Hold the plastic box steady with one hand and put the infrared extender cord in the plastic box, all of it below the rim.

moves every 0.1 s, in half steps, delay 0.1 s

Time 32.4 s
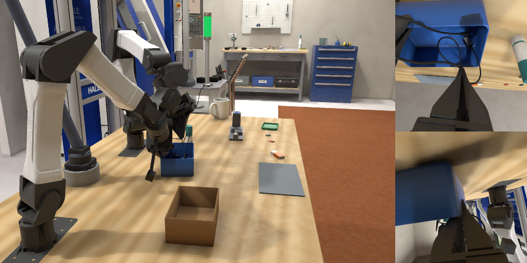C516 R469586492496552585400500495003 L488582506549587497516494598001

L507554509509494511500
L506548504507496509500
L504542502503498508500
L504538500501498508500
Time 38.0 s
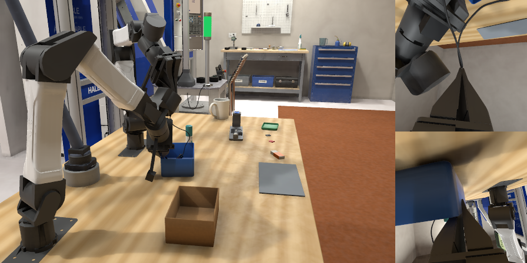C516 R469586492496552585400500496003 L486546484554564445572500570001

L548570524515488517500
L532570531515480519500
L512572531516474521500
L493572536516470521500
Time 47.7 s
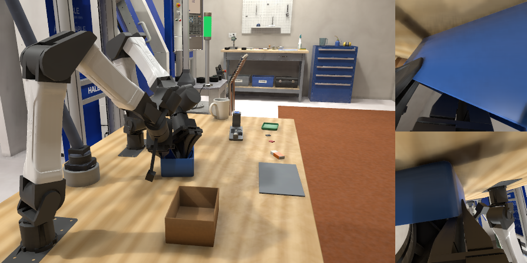C516 R469586492496552585400500496003 L487598485527575439566532568002

hold
hold
L500502500500500500514
hold
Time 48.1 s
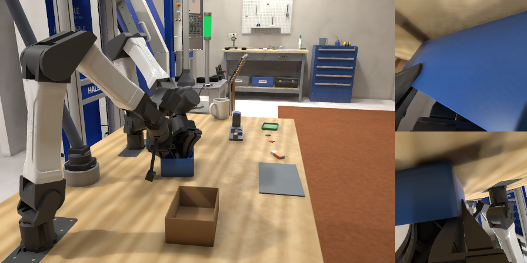C516 R469586492496552585400500496003 L487599485526575439566532568008

hold
hold
L502490504
L503472508
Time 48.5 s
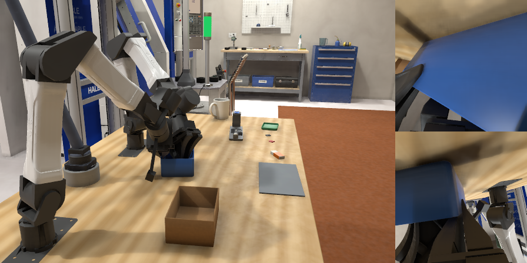C516 R469586492496552585400500496003 L487599485526575439566533568016

L503446514502502498500
L502422522504506494500
L495412534511514491500
L488412551517520489500
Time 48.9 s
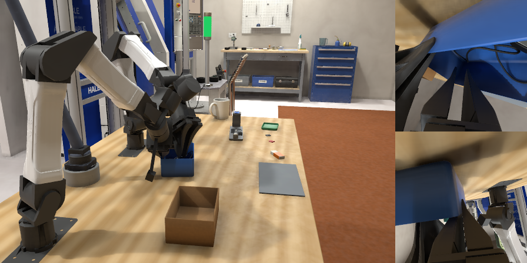C516 R469586492496552585400500496003 L487588488527575439568530567016

L479426571521524488500
L471444586521526486500
L465458596521528484500
L464466600521526486500
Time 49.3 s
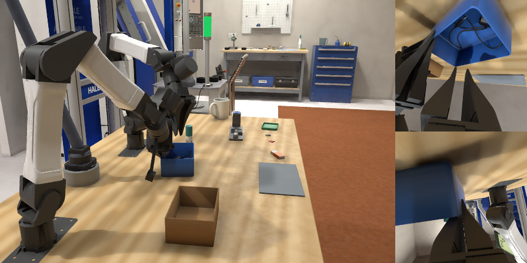C516 R469586492496552585400500496003 L484575502525580446580515558016

L469472590519524487500
L475478570515518489500
L483484545511514493500
L490492521
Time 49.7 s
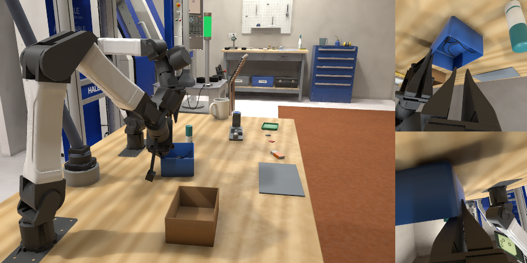C516 R469586492496552585400500496003 L478570517525584452588501547016

hold
hold
hold
R498500500500500500533 L500498500500500500540
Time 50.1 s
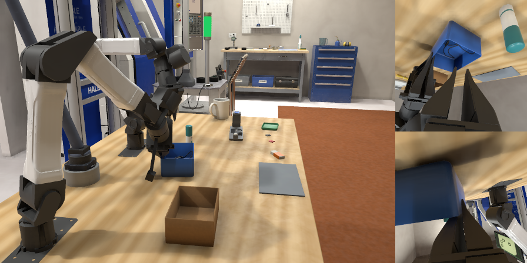C516 R469586492496552585400500496003 L478570519524585453589500546016

L500498500500500500540
L498500500500500500540
L498500500500500500529
hold
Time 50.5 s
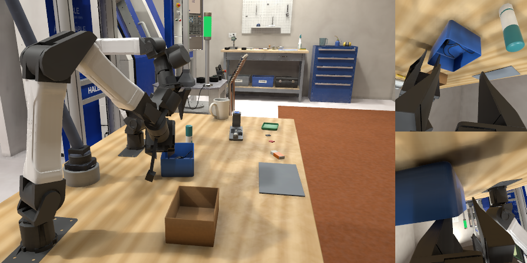C516 R469586492496552585400500496036 L478569519524585453589500546075

hold
R500490498
R499472492
R498450478
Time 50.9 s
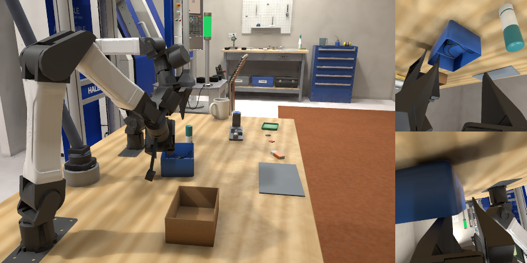C516 R469584492496552585400500496036 L478569519524585453589500545075

R499430458
R501422438
R502428422
R502442422
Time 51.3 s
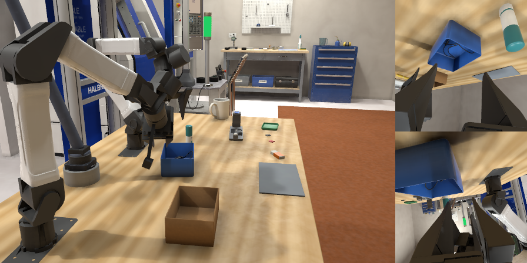C516 R469573483496552585400500496036 L478569519524585453589500545075

R499456434
R499472456
R500486478
hold
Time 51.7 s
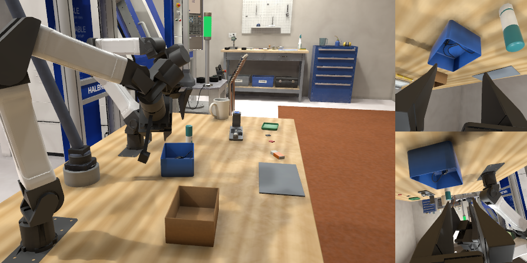C516 R469565472496552585400500496036 L478569519524585453589500545075

hold
hold
hold
hold
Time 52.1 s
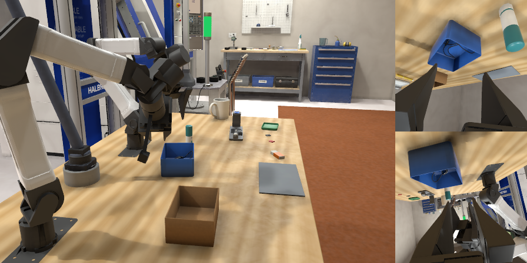C516 R469565472496552585400500496036 L478569519524585453589500545075

hold
hold
hold
hold
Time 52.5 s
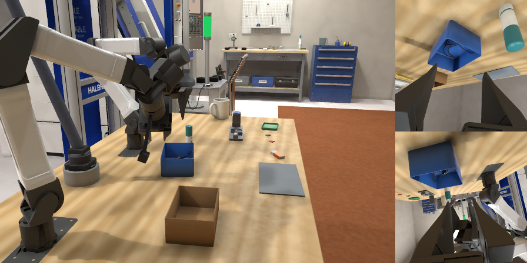C516 R469565472496552585400500496036 L478569519524585453589500545075

done
